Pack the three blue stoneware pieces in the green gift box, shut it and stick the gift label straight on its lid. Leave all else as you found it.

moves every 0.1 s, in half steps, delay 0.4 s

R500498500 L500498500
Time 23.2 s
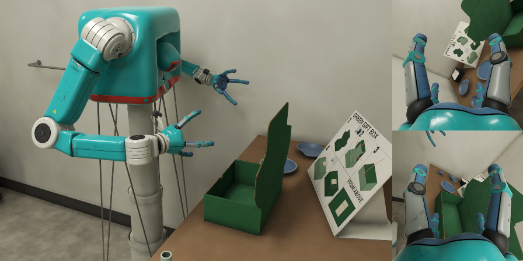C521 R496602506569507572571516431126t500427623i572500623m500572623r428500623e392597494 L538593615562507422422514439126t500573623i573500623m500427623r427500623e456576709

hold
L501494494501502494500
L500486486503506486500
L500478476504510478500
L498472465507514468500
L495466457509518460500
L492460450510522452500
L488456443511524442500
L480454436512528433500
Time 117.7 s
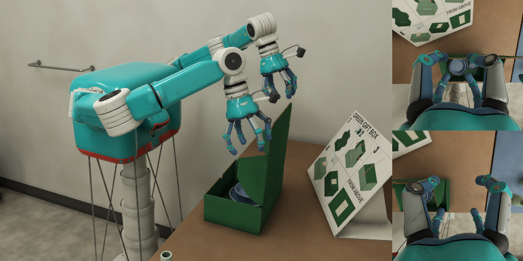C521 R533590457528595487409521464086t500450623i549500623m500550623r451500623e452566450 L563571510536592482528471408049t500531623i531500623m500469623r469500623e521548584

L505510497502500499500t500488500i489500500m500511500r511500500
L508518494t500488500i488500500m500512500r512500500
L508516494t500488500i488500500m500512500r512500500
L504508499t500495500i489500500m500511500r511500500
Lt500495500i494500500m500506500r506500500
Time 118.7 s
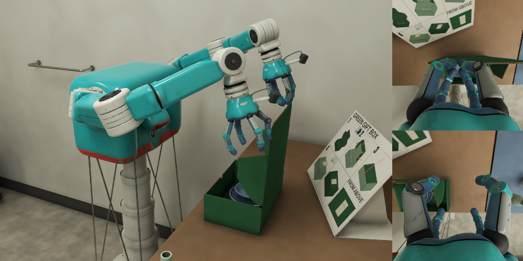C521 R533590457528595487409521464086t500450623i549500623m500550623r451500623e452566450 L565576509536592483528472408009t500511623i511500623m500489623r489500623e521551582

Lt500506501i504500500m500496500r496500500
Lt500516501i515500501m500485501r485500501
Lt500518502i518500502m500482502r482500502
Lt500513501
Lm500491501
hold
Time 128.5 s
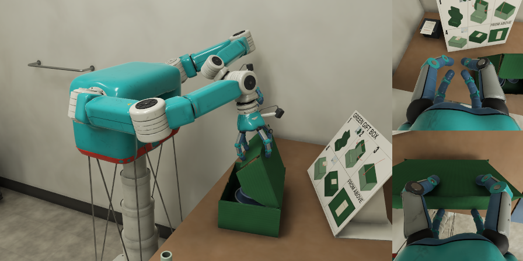C521 R543612495524597493415517450088t500450623i550500623m500551623r450500623e469575462 L554594563579557478520442421023t500518623i518500623m500482623r481500623e547550638

hold
Lt500501500i501500501m500499500r499500500
Rm500497501 Lt500510503i512500503m500491503r488500503
Rt500501500m500496501 Lt500528505i532500505m500473505r469500505
Lt500543503i564500494m500456503r437500494
Rt500502499 Lt500542498i564500485m500454498r436500485
Ri499500500m500496500 Lt500530495i547500481r452500481
Li523500486
Li511500492m500494497r489500492
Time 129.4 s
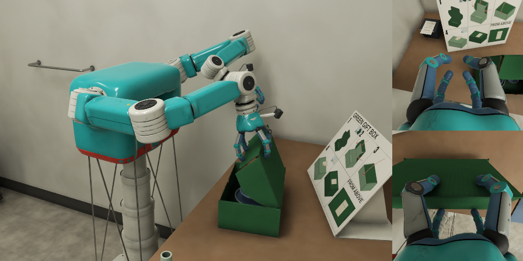C521 R543613495524597493415517450088t500450623i550500623m500551623r450500623e469575462 L554594563579557478520442421042t500528626i529500626m500473626r471500626e547550638

Rm500495500 Li505500496
R496504501501498497500 L501498502t500495499m500504499
R488512504500498493500t500502501 L513502505497500502500t500488500m500511500
R476524507499500488500 L530510508492500503500m500512500
R462542509496500481500 L556518518487498506500t500490500m500511500
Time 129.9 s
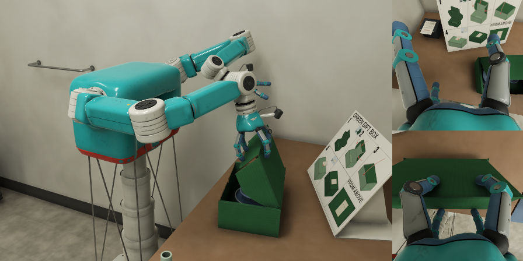C521 R543613495524597493415517450087t500450622i550500623m500551623r450500623e469575462 L554594563579557478520442421126t500572624i594500610m500428624r406500610e547550638

R455556512494500473500 L576526523482498510500t500493499m500511499
R458562509492500471500m500494500 L589530526481498511500t500494499m500511499
R465562509492500474500 L593534529480498509500t500495500m500511500e495532574
R475556505495500479500i498500500 L594536530478496510500t500494500m500512500
R482548505497498485500 L590536533479496512500t500493500m500513500
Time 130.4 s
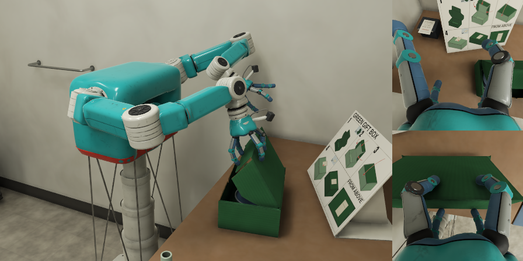C521 R539616496530595493417522449087t500450623i550500623m500551623r450500623e464579457 L558596564578558475521439423109t500562624i594500610m500439624r405500610e548553645

R482540505 L591538534479498512500t500492500m500512500
R477530506501500504500 L591538534481498511500t500492500m500512500
R470524509503500515500 L590538535479498512500t500492500m500512500
R461522510506500520500i497500500 L587538538480498514500t500491500m500512500
R456526513504498517500m500501500 L583540543480496514500t500488500m500512500e495518518
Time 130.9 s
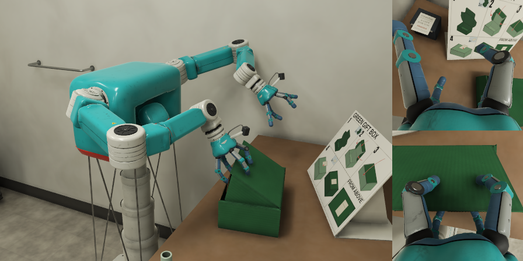C521 R530632498552585487424538447086t500451623i550500623m500550623r450500623e455589450 L585606573572561466531428437080t500551623i594500610m500457623r405500610e546563663

R459530511504500512500m500504500 L579542545480496514500t500488500m500511500
R472532509t500499500 L574544548480498514500t500488500m500505500
R485530506i497500501 L570550552483498514500t500487500m500504500
R491522504i497500501 L567552556483498514500t500496499m500503499
R494512502501500502500 L565548555483498514500t500490496i500500499m500517493r500500499
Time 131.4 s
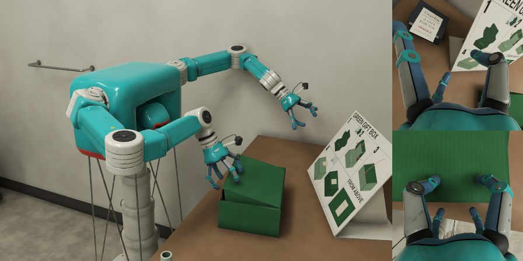C521 R523639500544589489421532448081t500451623i551500623m500545623r450500623e453592449 L608617581566562457540423450054t500539623i594500610m500472623r405500610e545570671

R496498501 L558542550485498510500t500496500i502500498m500501500r499500499
R496484501 L546534539487498509500t500491497i501500499m500510495r499500499
R494464502i499500500 L531522527492498506500t500484492i499500500m500518488r501500501
R492452503i501500500 L517512518495500503500t500499500i503500497m500499500r497500497
R489448502i502500499 L506504508t500506504i503500497m500489506
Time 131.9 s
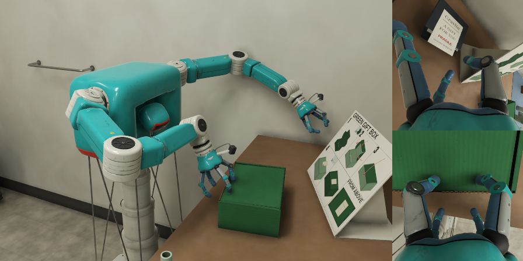C521 R517647502540591490420530448085t500451623i550500624m500549623r450500623e452596449 L629632597557563448553423465026t500522622i594500610m500484622r405500610e546578671

R489454502 Li505500496r497500497
R492466503 Lr497500497
R494478502 Li502500498m500496501
Li502500498
L498496501
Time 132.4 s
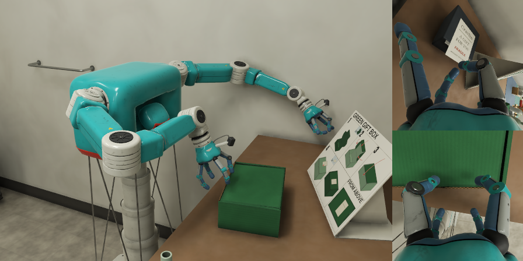C521 R516638502540591490419529449085t500451623i549500624m500549623r450500623e452591448 L638638604555562444558423471010t500514621i592500613m500491619r407500611e546588669

Li502500498
hold
R503496501t500505500i494500500m500495500r505500500 L500498500
R512494496504504499500t500511500i487500500m500488500r512500500 L499504496
R525492490513508501500t500511500m500488500r512500500 L500514490
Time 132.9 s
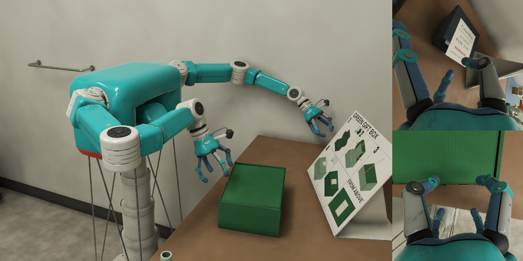C521 R515634502540591490419529449085t500451623i550500623m500549623r450500623e452588448 L637638604555562444557423471024t500519623i595500609m500482623r407500611e546588669

R545490481524516503500t500511500i488500500m500488500r512500500 L504524485
R566484472534524503500t500512500i488500500m500488500r512500500 L508530480
R579482467539530504500t500513500i488500500m500488500r512500500 L510524476
R584482467541532503500t500513500i488500500m500488500r512500500 L514514478
R585480465543532502500t500513500i488500500m500488500r512500500 L515504480
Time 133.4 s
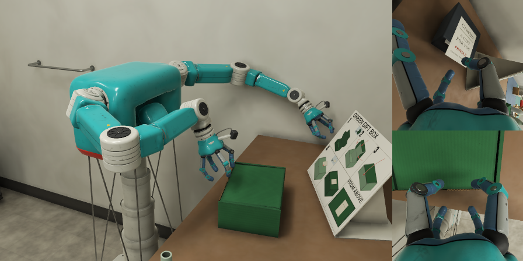C521 R517633501539592493418531452068t500459624i541500623m500541623r459500623e452589448 L638640602555562444558423471024t500519623i596500608m500482623r407500611e547589668

R581482466541530503500t500513500i488500500m500488500r513500500 L513500484
R570484471536526502500t500513500i488500500m500488500r513500500 L509498489
R555486477528522502500t500506500i488500500m500488500r513500500 L505498494497500499500
R537488484520516501500t500505499i494500499m500494499r507500499
R520492491512508499500t500503499i494500499m500494499r505500499 L498498501500500500500
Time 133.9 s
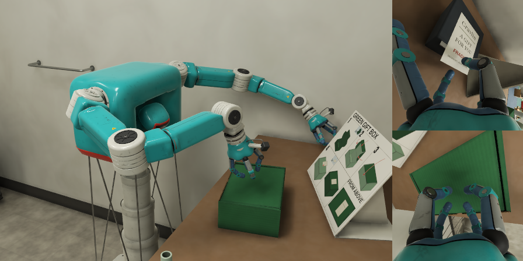C521 R541629493536591519408538493030t500480624i523500623m500523623r477500624e456592451 L642646596555562444558424471024t500519623i596500608m500482623r407500611e549595660

R508496497t500507497i493500496m500493496r507500496
Rt500501500i498500500m500498500r502500500 L498496501
R498496501t500504498i494500497m500494497r507500497
Rt500499501i502500501m500502501r499500501
Ri500500501m500500501
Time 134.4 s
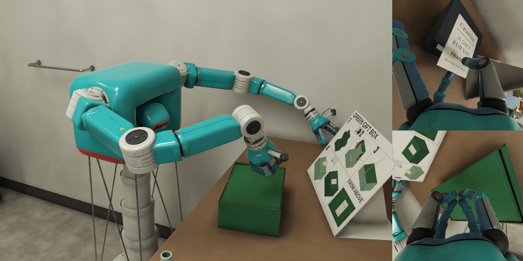C521 R552627488538587532407535514008t500490623i511500623m500511623r489500623e462593456 L643646595555562443558423472024t500519623i596500608m500482623r407500611e550596657

R498498501 Lt500499500m500501500
Lt500495500m500505500
hold
Lt500495500m500505500
Lt500495500m500505500
Lt500495500m500505500
Lt500495500m500505500
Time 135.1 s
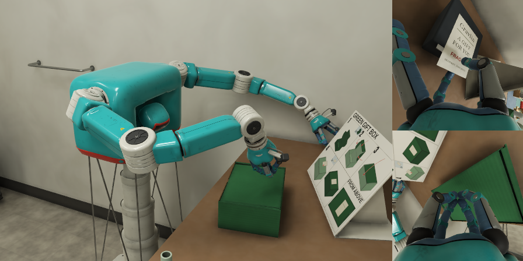C521 R553627488538587532408535514005t500491623i509500623m500509623r491500623e462593457 L643646595555562444558423472022t500518623i596500608m500483623r407500611e550596657

Lt500494500m500506500
Lt500495500m500506500
Lt500495500m500506500
Lt500496498i500500501m500506497r497500497
Lt500492494i497500503m500513491r499500499
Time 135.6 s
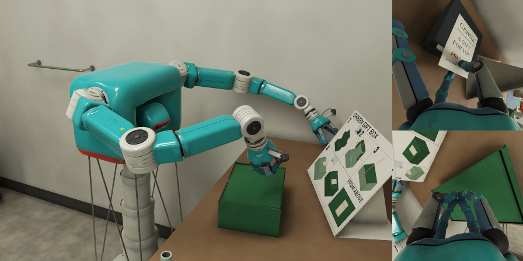C521 R553627488538587532408535514005t500491623i509500623m500509623r490500623e462593457 L643646595555562444558423472007t500510623i596500608m500490623r407500611e550596657

Lt500487491i495500504m500519486r502500502
L498492501t500487491i493500506r504500503
L500482500t500487492i493500505m500518488r505500504
L502468499i495500504r505500503
L502450499r505500503
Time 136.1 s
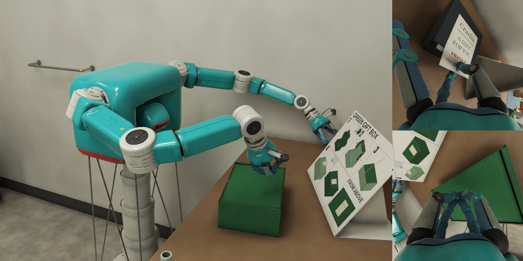C521 R553627488538587532408535514005t500491623i509500623m500509623r490500623e462593457 L643646595555562444558423472000t500506624i597500608m500494624r407500611e550596657

L500434500i495500503
L496424501i498500501r505500503
L490424500i499500501r506500503
L483430492i497500501
L466446475
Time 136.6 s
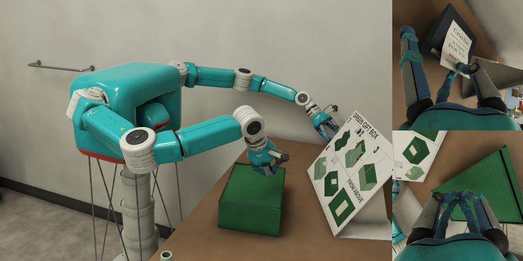C521 R553627488538587532408535514005t500491623i509500623m500509623r490500623e462593457 L644640594555562444558423472000t500504622i587500616m500496622r414500617e550593657

L447466459501498502500i497500501r504500502
L434484446501496502500i496500502
L425494437500494500500i495500503e494448502
L420498433500494500500
L419498432500496500500
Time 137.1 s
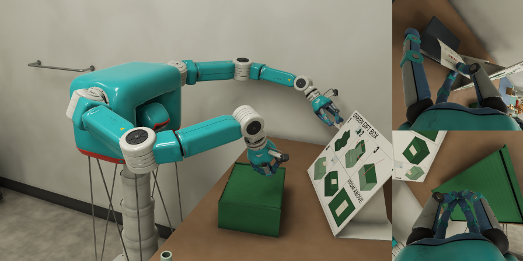C521 R553627488538587532408535514005t500491623i509500623m500509623r490500623e462593457 L640623592555562444557423472000t500504622i582500619m500496622r421500620e549581662

L421498431500496500500
L422498430500494500500
L424496431
L418496430500496500500
L420498433501496502500
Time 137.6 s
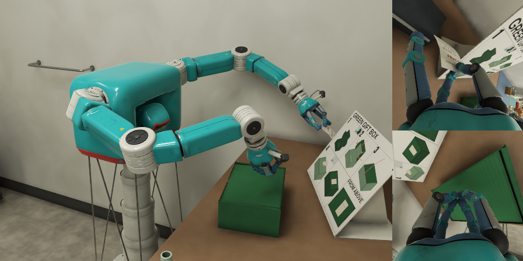C521 R553627488538587532408535514005t500491623i509500623m500509623r490500623e462594457 L620621575557562446558423473000t500504622i576500622m500496622r424500622e548570662

L422500432501496502500i501500499r501500500e510504444
L422498430500494500500m500518488e509500438
L421498431i500500499
L421496431502496499500i499500500
L422498432502496499500
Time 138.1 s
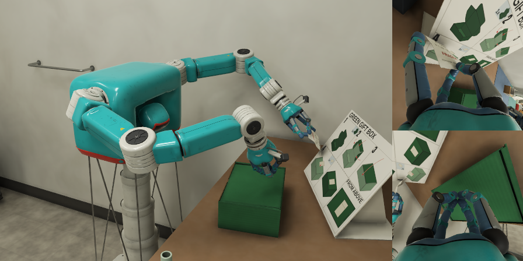C521 R553627488538587532408535514005t500491623i509500623m500509623r490500623e462593457 L599621556559562448559423475000t500504623i576500622m500496622r424500622e551572653

L421498431500496500500e495502419
L421498431500496500500
L419496432
L422496432500496500500
L421496431500496500500
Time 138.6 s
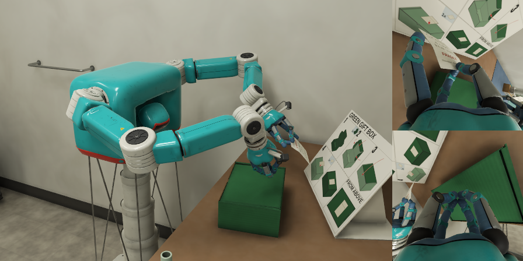C521 R553627488538587532408535514005t500491623i509500623m500509623r490500623e462593457 L578621536561562451560423478000t500504623i575500622m500496622r425500622e552573635

L420498429500496500500e464500408
L424496436500496500500
L434496443
L449496457500498500500
L467498474
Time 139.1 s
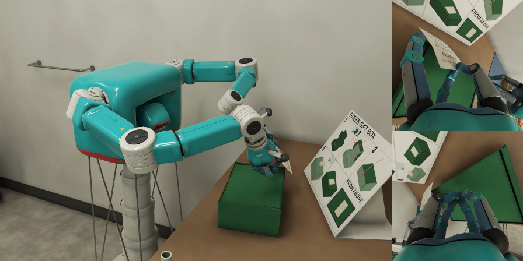C521 R553627488538587532408535514005t500491623i509500623m500509623r490500623e462594457 L557621518562562453561424480000t500504623i575500622m500496622r425500622e548575611

L481498486
L492498496499500498500
hold
hold
R498498501502498499500 L498496501498502501500
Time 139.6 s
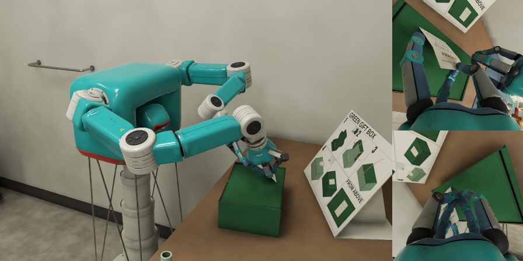C521 R553627488538587532408536514005t500491623i509500623m500509623r490500623e462594457 L542622504564562455562424482000t500504623i575500622m500496622r425500622e539575594

R498498501502494499500 L498496501494506502500
R497500499503486498500 L496498501489514502500
R496500501504482495500 L496498501485518506500
R496502501505480494500 L496498501480522506500
R497500499505480494500 L496498501479524505500
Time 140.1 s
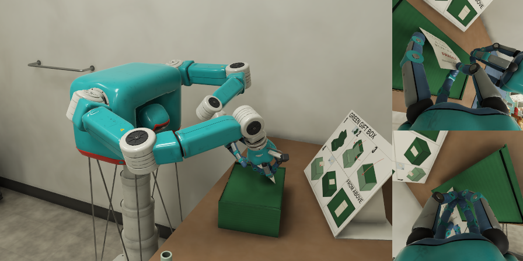C521 R553627488538587532408536514005t500491623i509500623m500509623r490500623e462594457 L541621503564562454562423482000t500504623i575500622m500496622r425500622e539576593

R497500499503484498500 L496498501482522505500
R497498499502490499500 L496498501486518505500
L496498501489512502500
R497498502 L497498499494506502500
hold
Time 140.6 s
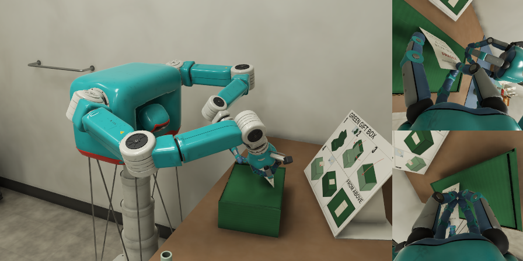C521 R552628488536583542408539501005t500491623i509500623m500509623r490500623e462596457 L540621503551556435562423482000t500504622i575500622m500496622r425500622e544579602

hold
hold
L497502492
L495508486
R499502506 L489518488500502500500e493510486
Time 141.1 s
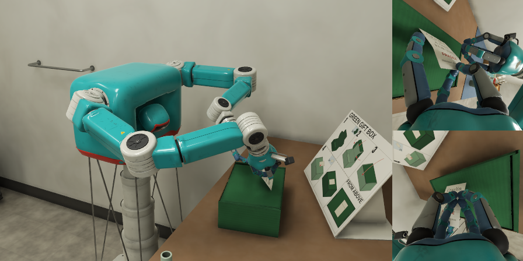C521 R552628489534583544408539497005t500491623i509500623m500509623r490500623e463596457 L539621502543552426562424482000t500504623i575500622m500496622r425500622e547582607

R502506513 L485524496e495516493
R504514527 L484528501e495520493
R505524535 L483530507e497522495
R506530540 L483526507e497518495
R507530542 L485520506e497516495
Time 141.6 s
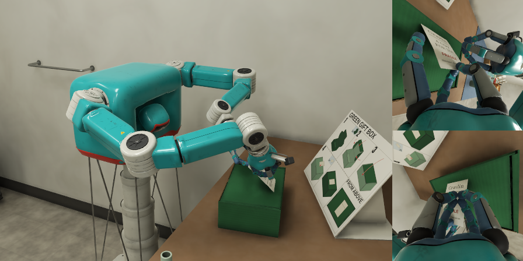C521 R552628489534583544408539497005t500491623i509500623m500509623r490500623e463596457 L538624500543552426562424482000t500504623i575500622m500496622r425500622e546584605

R506530540 L488512504
R504528531 L492508503
R502526518
R500526507
R498522501
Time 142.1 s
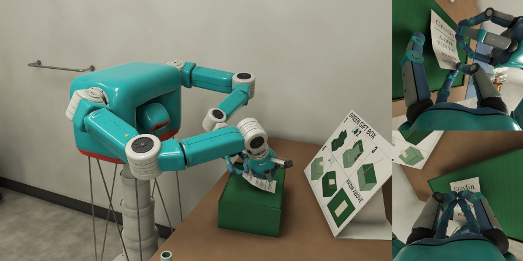C521 R554635498534583544408539497005t500491623i509500623m500509623r490500623e465600461 L534632501542552426562424482000t500504623i575500622m500496622r425500622e545589604

R497518499
R497516499
R497518499i502500501m500502501r501500500
hold
Ri503500502m500503502r501500500
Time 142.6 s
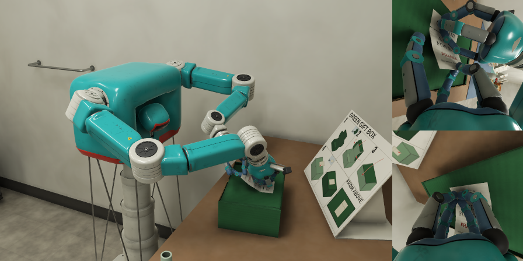C521 R555642502534583544408539497004t500491623i508500623m500508623r490500623e466604463 L534633501542552426562424482000t500504622i575500622m500496622r425500622e545590604

Ri504500502m500504502
Ri504500503
R498518501i505500503m500505503 Lt500490494m500513491
R498524501i506500503 Lt500497498m500505497
R498528501m500506503 Lt500501500m500499500
R498530501i507500504 Lt500502500m500498500
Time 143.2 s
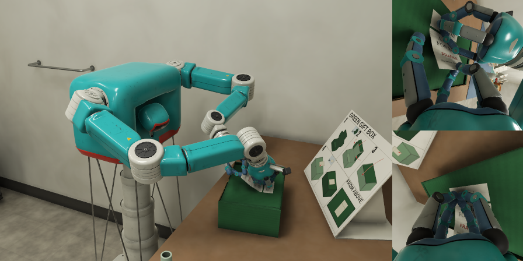C521 R555643502535582544409540497002t500491623i507500622m500507622r490500624e465604463 L533633501542552426562424482000t500504623i575500622m500496622r425500622e545590604

Ri508500504m500507504 L500498500t500503500m500497500
Rm500508504 Lt500505500m500496500
Ri509500505 Lt500508500i510500495m500491499r490500495
Rm500509505 Lt500507500i512500494m500490499r486500492
Ri510500506 Lt500505500i514500492m500491499r488500493
